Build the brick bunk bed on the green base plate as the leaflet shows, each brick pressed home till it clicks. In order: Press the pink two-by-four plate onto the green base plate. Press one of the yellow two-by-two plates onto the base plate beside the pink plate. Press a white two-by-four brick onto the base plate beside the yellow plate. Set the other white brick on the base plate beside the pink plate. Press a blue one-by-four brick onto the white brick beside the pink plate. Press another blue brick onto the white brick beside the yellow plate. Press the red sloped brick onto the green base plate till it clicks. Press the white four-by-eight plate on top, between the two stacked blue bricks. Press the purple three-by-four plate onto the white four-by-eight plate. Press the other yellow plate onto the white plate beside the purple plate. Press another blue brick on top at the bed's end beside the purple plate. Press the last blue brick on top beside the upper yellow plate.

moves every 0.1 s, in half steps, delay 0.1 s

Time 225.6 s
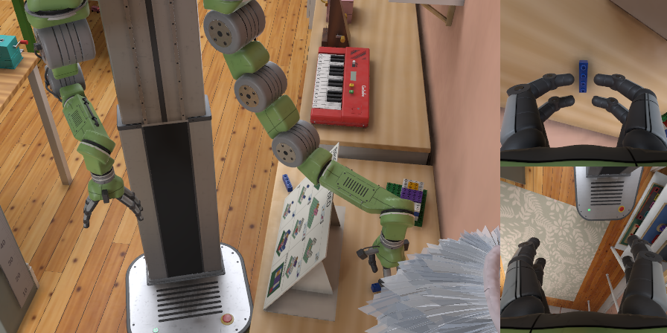C543 R398810532499600499599501516126t518426647i518574647m482574647r482426647e363743599 L583836496500600500477500597025t519521631i518479631m482479630r482521631e522754538

hold
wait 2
L500502500
hold
L500502498
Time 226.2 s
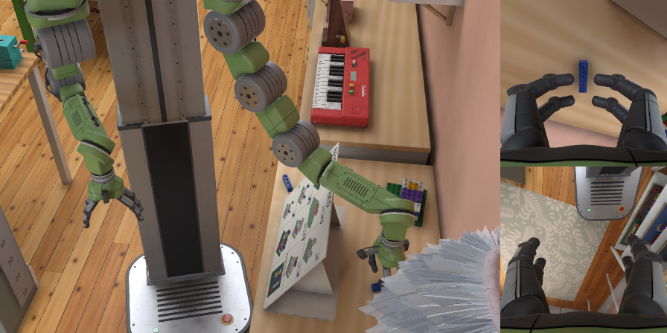C543 R398810532499600499599501516126t518426647i518574647m482574647r482426647e363743599 L584836496500600500477500597025t519521631i518479631m482479630r482521631e522754539

hold
hold
L500518498500502500500
L502534498
L502540498
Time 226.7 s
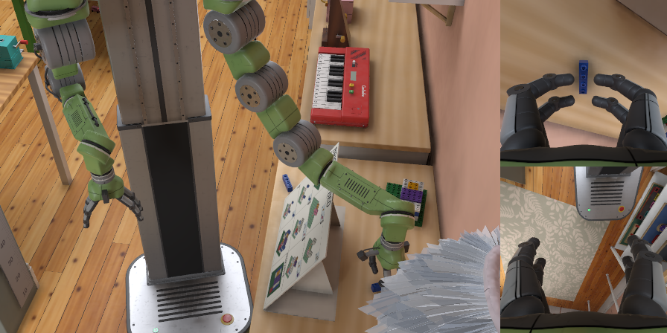C543 R398810532500600499599501516126t518426647i518574647m482574647r482426647e363743599 L584840496500600500478500597025t519521631i518479631m482479630r482521631e524753537

L500538498
L498532498
L498522498t500498500i500503500m500503500r500497500
L500512498t500495500i500505500m500505500r500495500
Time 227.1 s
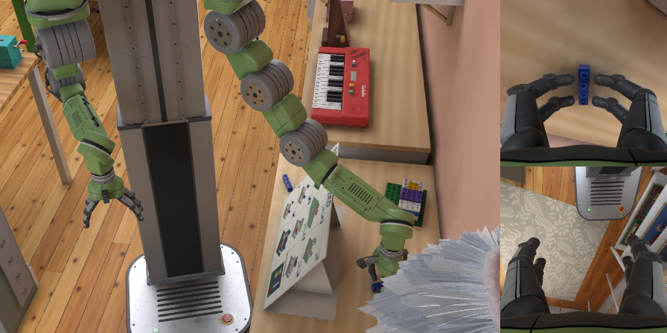C543 R398810532499600499599501516126t518426647i518574647m482574647r482426647e363743599 L584847496500600500478500597025t519520631i518480631m482480631r482520631e527750535

L498508498i500505500r500495500
Lt500496500i500505500m500505500r500495500
Lt500497500i500505500m500505500r500495500
Lt500497500i500505500m500505500r500495500
